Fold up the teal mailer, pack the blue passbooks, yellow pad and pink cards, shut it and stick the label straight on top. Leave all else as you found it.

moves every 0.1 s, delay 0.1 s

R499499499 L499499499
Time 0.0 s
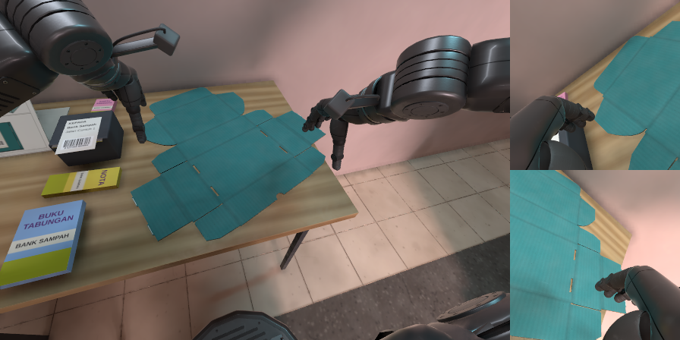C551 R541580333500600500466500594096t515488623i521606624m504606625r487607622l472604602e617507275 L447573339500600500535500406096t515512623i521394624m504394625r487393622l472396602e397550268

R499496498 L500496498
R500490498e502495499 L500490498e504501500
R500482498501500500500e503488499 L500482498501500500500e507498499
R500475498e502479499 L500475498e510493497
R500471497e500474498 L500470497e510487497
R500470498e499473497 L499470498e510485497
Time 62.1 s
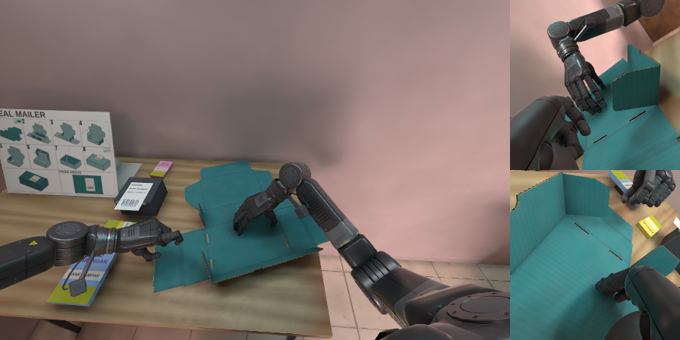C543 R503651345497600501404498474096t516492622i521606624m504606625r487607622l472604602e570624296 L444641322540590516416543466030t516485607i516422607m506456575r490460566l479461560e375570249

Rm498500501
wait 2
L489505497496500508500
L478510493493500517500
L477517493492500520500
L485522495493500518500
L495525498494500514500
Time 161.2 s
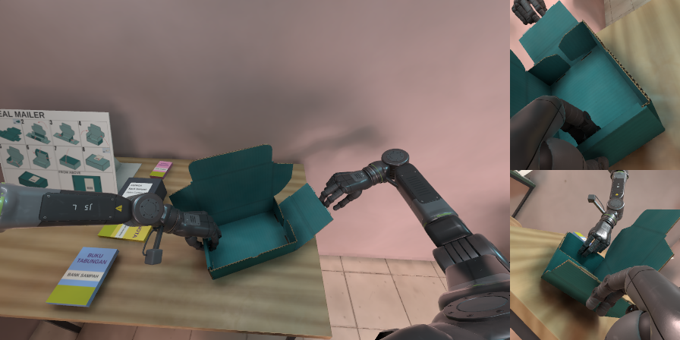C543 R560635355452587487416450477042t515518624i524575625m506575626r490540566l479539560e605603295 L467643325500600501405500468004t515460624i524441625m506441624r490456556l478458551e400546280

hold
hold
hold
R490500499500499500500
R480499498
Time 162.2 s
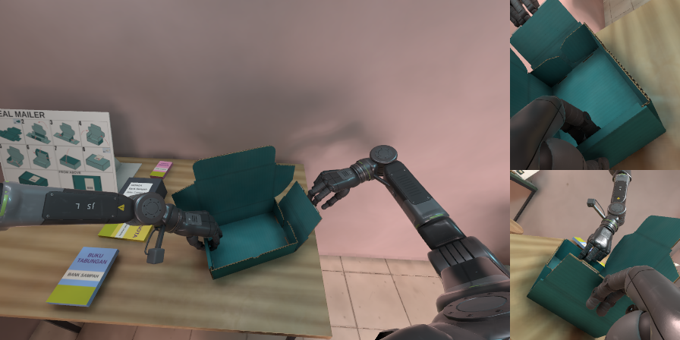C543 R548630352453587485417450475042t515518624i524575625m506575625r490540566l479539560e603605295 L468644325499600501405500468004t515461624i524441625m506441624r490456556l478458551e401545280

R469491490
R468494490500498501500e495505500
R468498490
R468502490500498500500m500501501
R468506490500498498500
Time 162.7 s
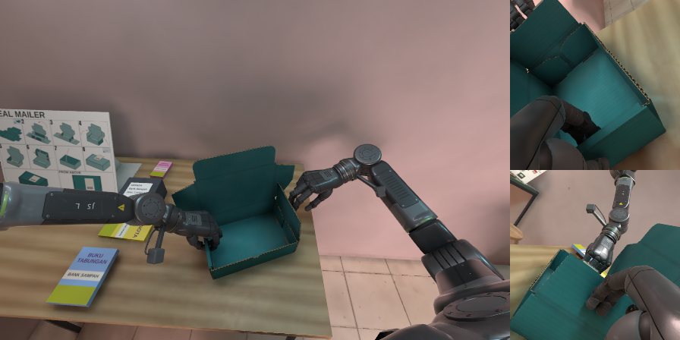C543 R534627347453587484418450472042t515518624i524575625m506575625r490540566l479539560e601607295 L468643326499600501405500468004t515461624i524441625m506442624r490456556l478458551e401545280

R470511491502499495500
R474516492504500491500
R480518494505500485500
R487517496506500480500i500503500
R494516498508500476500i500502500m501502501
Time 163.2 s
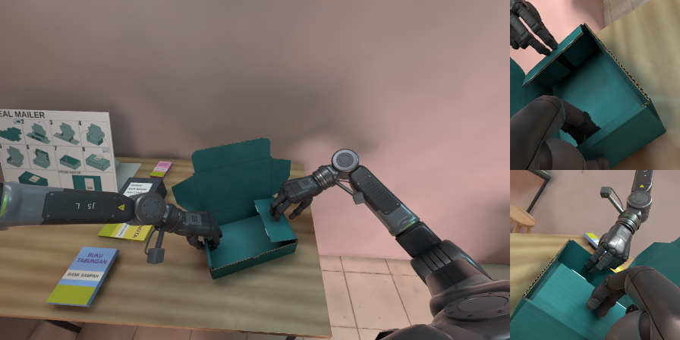C543 R523634344466593488412464469041t515518624i524575625m506574625r490540566l479539560e597610296 L468643326499600501405500468004t515461624i524441624m506442624r490456556l478458551e401545281

R498516499509500476500
R500513500506500483500
Rm500502502
R501502501501501497500i500499500
hold
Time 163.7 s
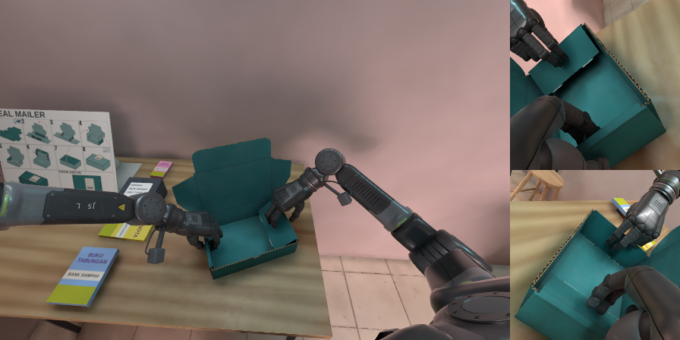C543 R523639344491600497406490467043t515518624i524576625m507577626r490540566l479539560e597607299 L468643326499600501405500468004t515461624i524441625m506442624r490456556l478458551e401545281

hold
Rm499498500
R500501501500500499500t500504500i500501500m499499499
R500503501501500497500
R499505501501500494500t500504500
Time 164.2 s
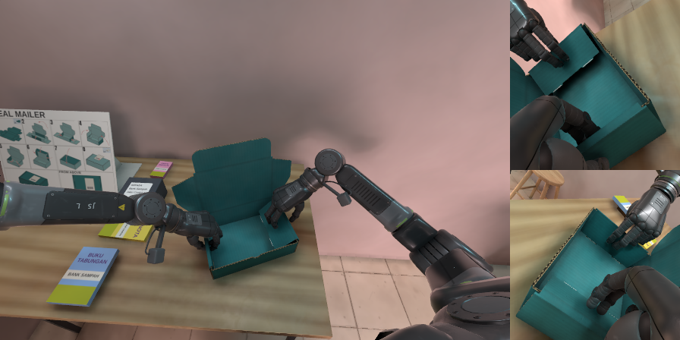C543 R523639344492600497406492467041t515520624i524576625m506577625r490540566l479539560e597607299 L468643326499600501405500468004t515461624i524441625m506442624r490456556l478458551e401545281

R499506500502500493500t500504500m501500500
R500505500502500495500m500500501
R501503500501500497500t500503500
R502502501t500503500
R501502501t500503500
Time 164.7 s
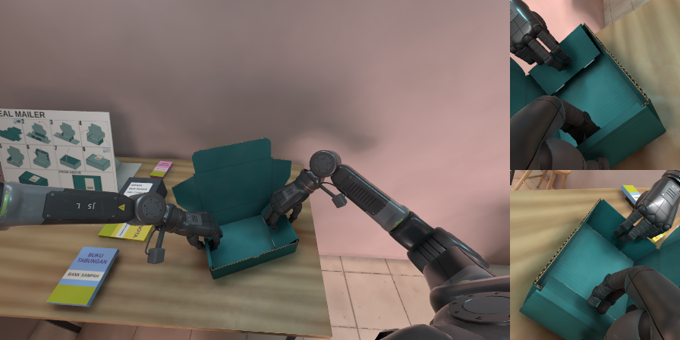C543 R523641344500600500406500467037t515525624i524577625m506578626r490540566l479539560e597606300 L468643326499600501405500468004t515461624i524441625m506441624r490456556l478458551e401545281

R501503501t500503500
Rt500503500
R502502501
R502502501t499502500
R502502501t499502500
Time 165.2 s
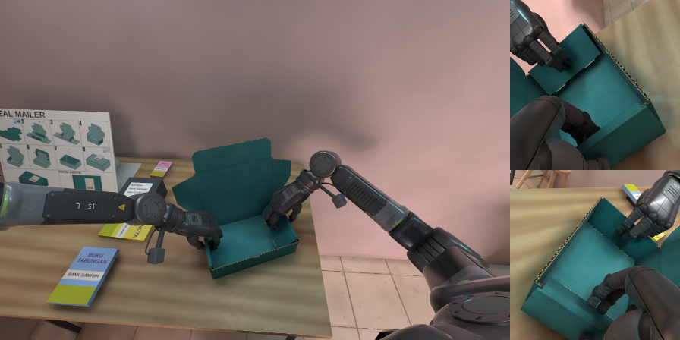C543 R524642344500600500406500467033t516530624i524577625m506578626r490540566l479539560e596607300 L468643326499600501405500468004t515461624i524441625m506441624r490456556l478458551e401545281

R502502501t500502500i500500501
R503501501t500502500
R503501501t500502500
R503501501t500502500i500499499
Rt500502500i500499499m500499499
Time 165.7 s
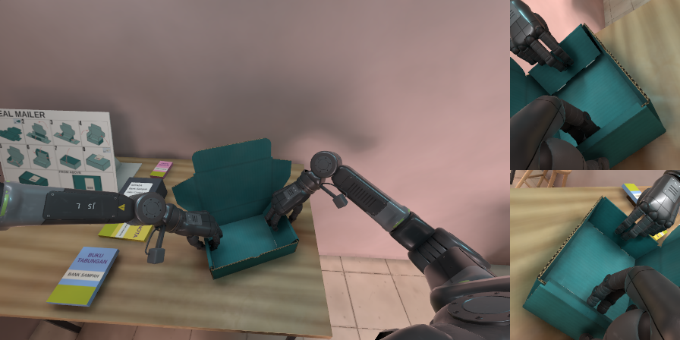C543 R524642344500600500406500467031t515532624i524578626m506578626r490540566l479539560e597606300 L468643326499600501405500468004t515461624i524441625m506441624r490456556l478458551e401545281

R502501501t500502500
Rt500502500i500499500
Rt500502500i500500501m500499500
Rt500502500i500499500m500499500
Rt500502500i500499500
Rt500502500m500499500
Rt500503500i500499500
Rt500505498i500496499m500496499r500500499
R501502500r500500498l500500498
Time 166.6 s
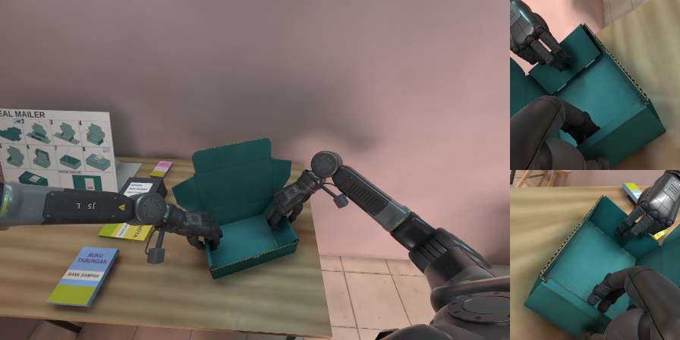C543 R525642344500600500406500467028t515537624i524580626m506580625r490540566l479539560e597606300 L468643326499600501405500468004t515461624i524441625m506442624r490456556l478458551e401545281

R502503501i499495500m500495499r500500497
R503504501t501505498i499495500m500495499r500500497l501500497
R503504501r500500497
R503505501l501501498
R502506501t500504499i500495499m500495499r500501497l500501498
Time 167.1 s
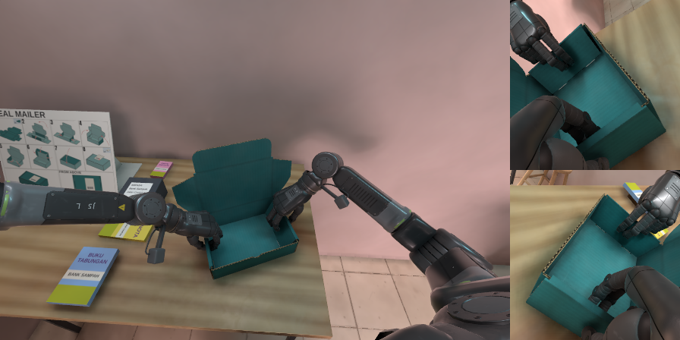C543 R526643345500600500406500467023t515540623i523578625m506578625r490540562l479539556e598606300 L468644326500600501405500468004t515461624i524441625m506441624r490456556l478458551e401545281

R503507501t500505498l500500498
R503508501t501506498i500495499m500495499r500501497l500500498
Rt501508498i500495500l500501498
Rt501507498r500501498l500501498
Rr500500498l500501498
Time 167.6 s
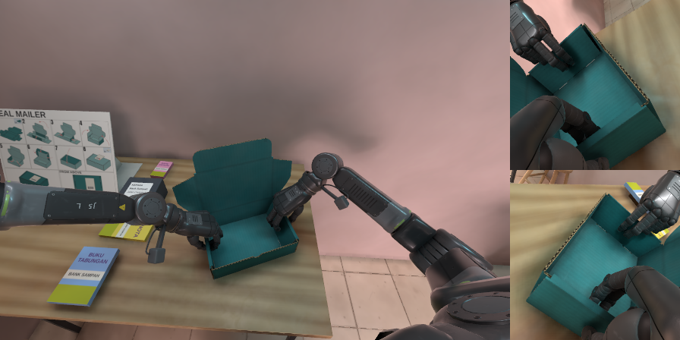C543 R526644345500600501406500466020t516540623i524575625m506575624r490543559l478541553e598607300 L468644326500600501405500468004t515460624i524441625m506441624r490456556l478458551e401545281

R503507501t500507498m500496500r500500498l500501498
hold
hold
Rt501508497i499496499m500497499
Rt501510497i499495499m500496499
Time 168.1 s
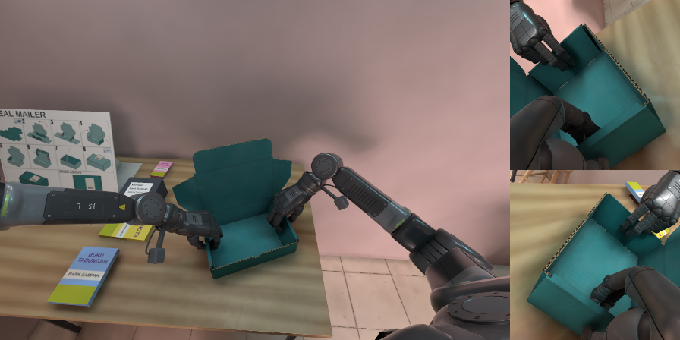C543 R526644345500600501406500466018t515541623i524574625m506574625r490545558l478542551e598607300 L468644326500600501405500468004t515460624i524441625m506441624r490456556l478458551e401545281

R503504501t502518493i499491499m500492498r500498499 Lt502482493m500506497
R502502501t502519492i499491498l501500501
R501499500t502520491i499491498m499492497
R500497500t502521491i499490498m499491497
R499496500t503522490
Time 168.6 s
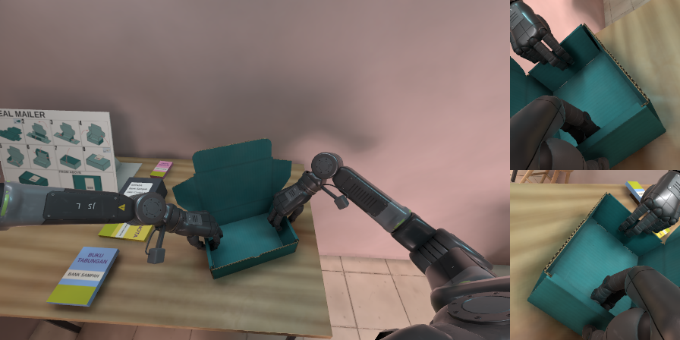C543 R526644345501600501406501467014t515542623i523572625m506572624r489544558l479542552e597606300 L468643326500600501405500468004t515461624i524441625m506442624r490456556l478458550e401545281

Rt503523490i500489498m500490497
Rt503524488i499488497m500489496
Rt503525488r500499499 L500508497
Rt503527486i499487496m500488496l500500499
hold
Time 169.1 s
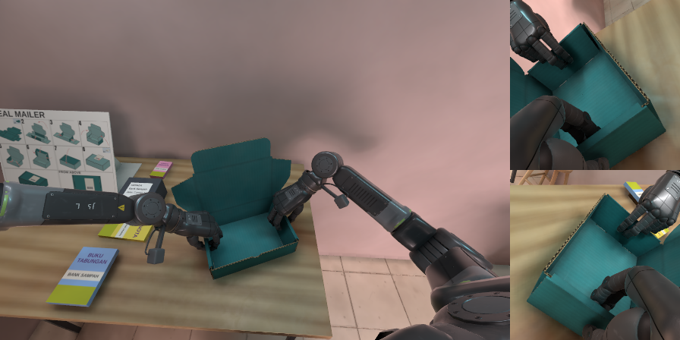C543 R526643345500600500406500467013t515543623i523571625m506571624r489544558l479542552e597606300 L468644326500600501405500468004t515461624i524441625m506442624r490456556l478458550e401545280

hold
hold
R500499500498500504500
R501498500497500508500
R502498501496500510500
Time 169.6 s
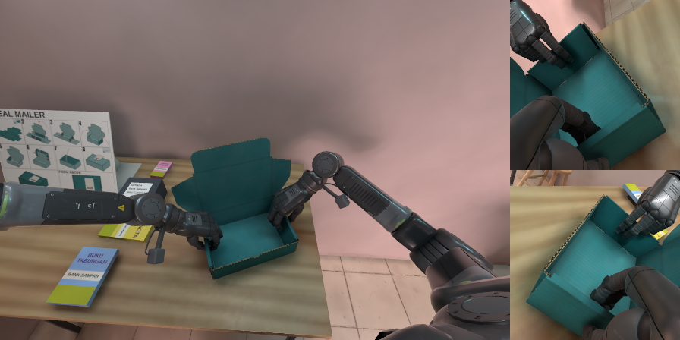C543 R526643345498600499406498467012t515542623i524570624m507570624r490543557l478542551e597606300 L468644326500600501405500468004t515461624i524441625m506442624r490456556l478458550e401545280

R502497501496500510500
R502498501495500511500
R503498501495501513500
R503499501494501514500
R503499501495501514500t504528485r500500498
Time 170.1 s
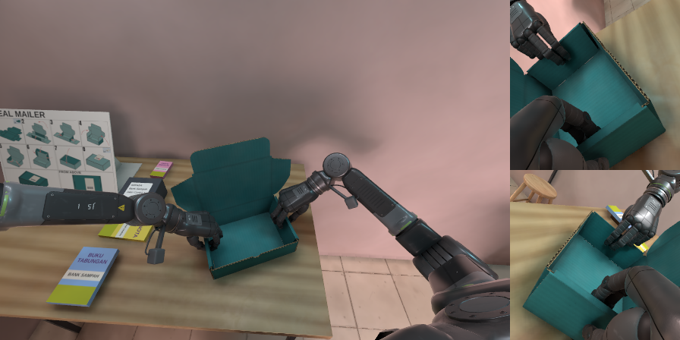C543 R526642345479598493408478467011t515543623i524569624m507569624r489544558l478542551e598608297 L468644325500600501405500468004t515461624i524441625m506442624r490456556l478458550e401545280

R503499501495500513500
R502499501495500511500
R501499501495500511500
R501499500496501509500
R500500499499500500500t504525487i498488497m499488495
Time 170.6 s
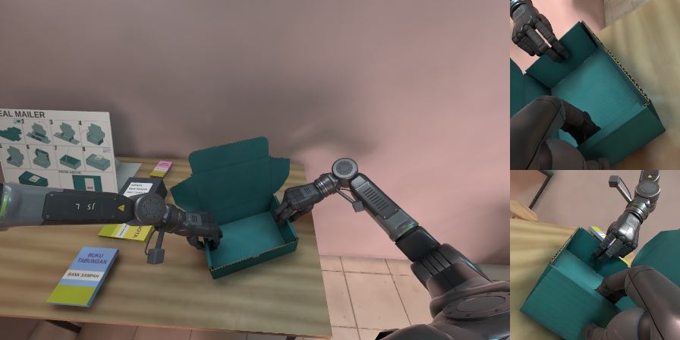C543 R526642345461591487414459470010t515545622i524570624m507570625r490544557l478542551e597611294 L468644325500600501405500468004t515461624i524441625m506442624r490456556l478458550e401545280

R498499499503500489500
R497498499505500483500
R496499499506500481500t504522489i499486497m499486495
R496498499505500484500
R497496499504499487500
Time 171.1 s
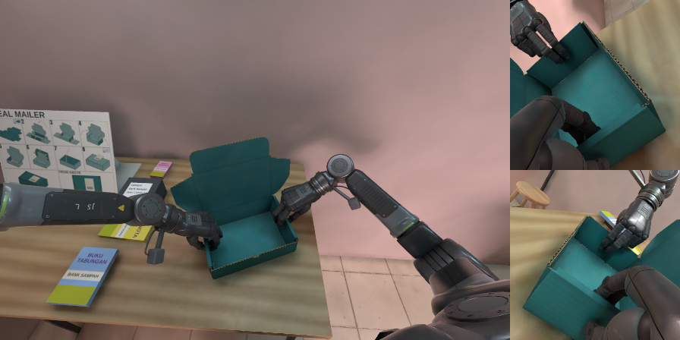C543 R526642345478597493408477468008t515546622i524569625m506569624r490543555l478542551e599609295 L468644326500600501405500468004t515461624i524441624m506442624r490456556l478458550e401546280

R498495499503500489500t504525487
R498496499503499490500
R498497500502500493500
hold
R500499500
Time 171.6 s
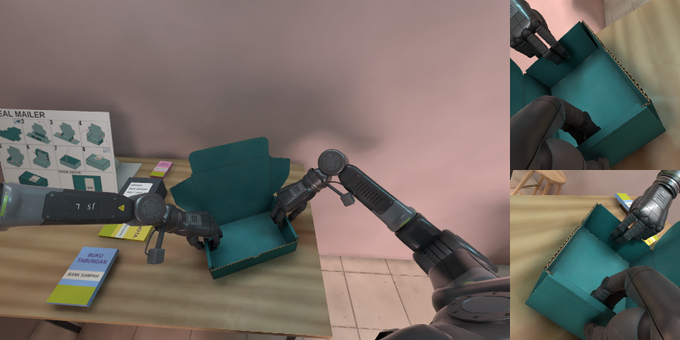C543 R526641345493600498406493467008t515545623i524568625m506569624r490543555l478542551e599606299 L468644325500600501405500468004t515461624i524441624m506442624r490456556l478458550e401545280

hold
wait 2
R499501500500500498500t503520491i499490498m500491497
R498502499501500497500t501507497i500497499m500497499
R497503499501500496500t500499500i500501500m500501500
R496503499501500497500i500502500
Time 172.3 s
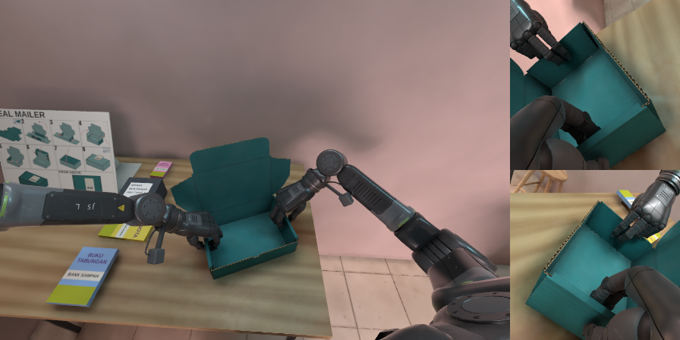C543 R526641345495600498406495467010t515544623i524568625m506569624r490543556l478542551e598606299 L468644325500600501405500468004t515461624i524441624m506442624r490456556l478458550e401545280

R496503499501500497500t500500499i500503500m500502500
R496503499501500497500t500500499i500503500m500503500
Rt500500499i500503500m500503500
Rt500501499m500503500
Ri500501500
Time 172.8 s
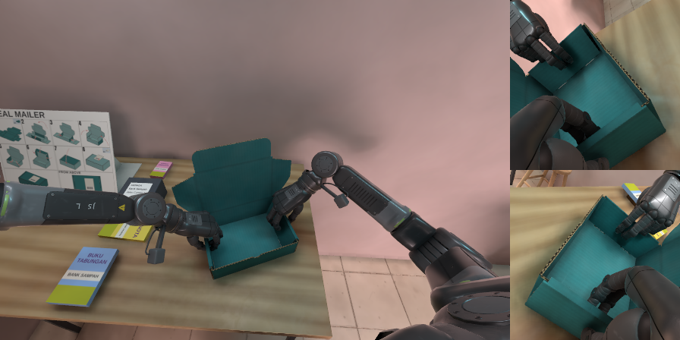C543 R525643344500600499406499467020t515538624i524574625m506573624r490543556l478542551e597606300 L468644326499600501405500468004t515461624i524441624m506442624r490456556l478458550e401545281

Rt500503498i500501500
hold
Rt500499500m500501501r500497507l501498506
Rt501510497i499494500m500495500r500497509l501498507
Rt503521491i498488498m500488497r500499505l501499504
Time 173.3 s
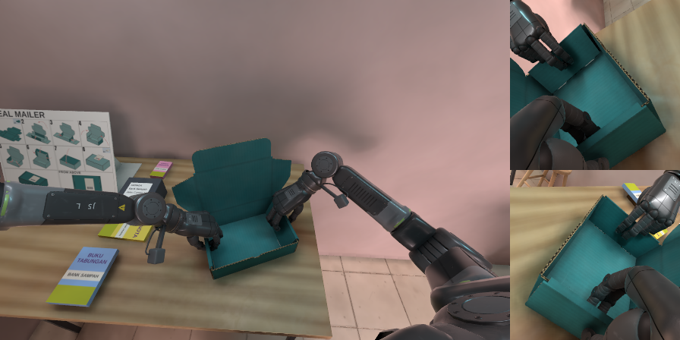C543 R525643344500600499406499467023t515537623i524575625m506575625r490541559l479540554e597606300 L468644326499600501405500468004t515461624i524441624m506442624r490456556l478458550e401545281

Rt504527487i498485497m499485495r500501498l500501498
Rm499490496r500500497l500500498
Rt503526487m500493498r500501497l500500498
R498499499t503525488r500501497l500501498
R499499500i499492498
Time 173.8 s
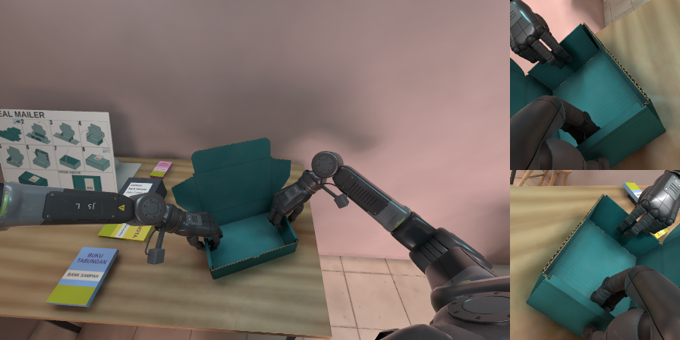C543 R525643345500600500406500467010t515542622i523567624m506567623r490542560l478540554e597606300 L468644325499600501405500468004t515461624i524441624m506442624r490456556l478458550e401545280

R499498500500500502500m499492498r500501497l500501498
R499497500499500503500i500491498l500501498
R499497499499500504500
R499497500498500504500m500492497
R500497500499500503500
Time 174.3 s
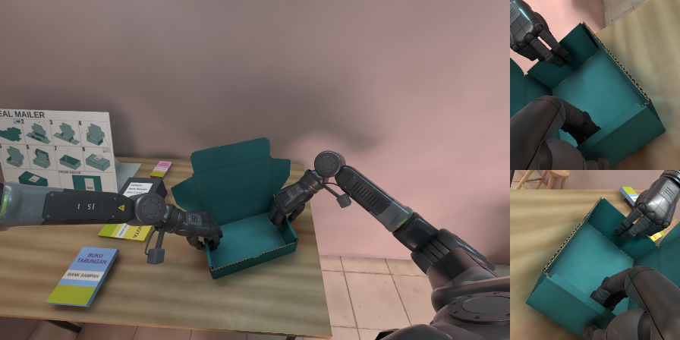C543 R526642345496600499406496467009t515543622i524567624m506567624r490543557l478542551e598606299 L468644325500600501405500468004t515461624i524441624m506442624r490456556l478458550e401545280

R500497500499500502500t503525487i499489497m500490496r500500499
Rt503525488
hold
R499499500
hold
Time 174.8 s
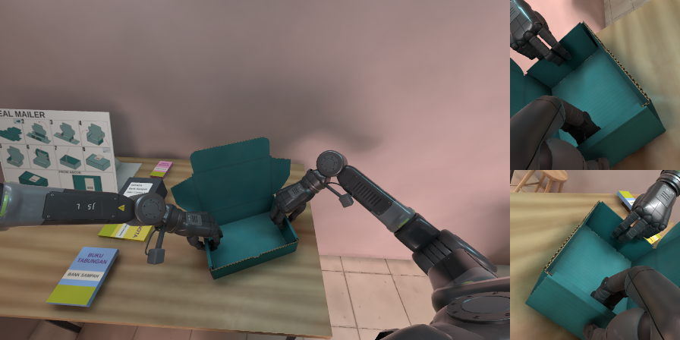C543 R526642345494600498406494467008t515544622i524567624m506567624r490544556l478542551e598606299 L468644325500600501405500468004t515461624i524441624m506442624r490456556l478458550e401545280

hold
hold
R499499500499500503500
R500500500498500504500
R500501500497500505500
R500501500497501506500
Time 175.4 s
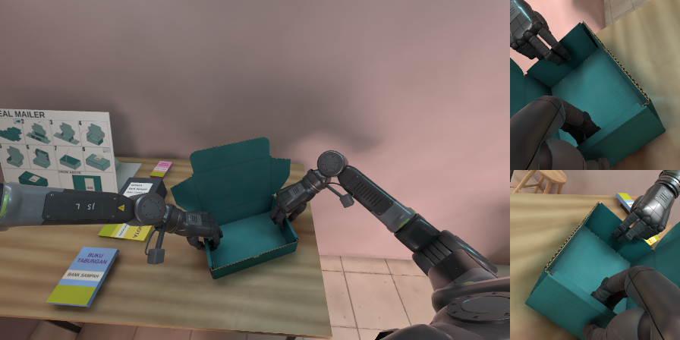C543 R526642345492600498406491466007t515544622i524566624m506566624r490544556l478542551e598606298 L468644325500600501405500468004t515461624i524441624m506442624r490456556l478458550e401545280

R501500500497501509500
R501499500496501512500
R502499501495500513500
R502499501494500514500
R501499501494500513500
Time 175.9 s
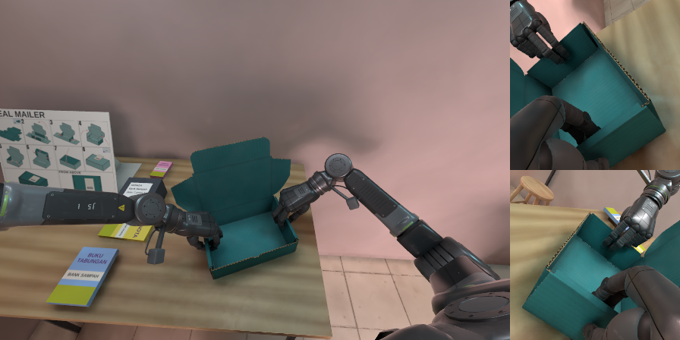C543 R526642345477597493409476468007t515544622i524566624m506566624r490544557l478542551e599609296 L468644325500600501405500468004t515461624i524441624m506442624r490456556l478458550e401545280

R500500500495500511500t502522489i498489497m500489496
R500500500496500510500
R499500500497500508500
R498500499500500500500
R497499499503500490500
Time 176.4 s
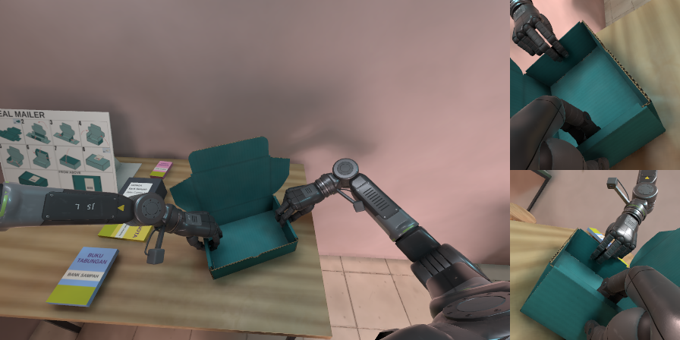C543 R527642345460591486414458470004t515547622i523567625m507567624r490543556l478542551e597611294 L468644325500600501405500468004t515461624i524441624m506442624r490456556l478458550e401545280

R496498499506500484500
R496498499506500482500
R496497499506500484500
R497496499504500487500
R497495499504500489500t502522489i499487496m499488495
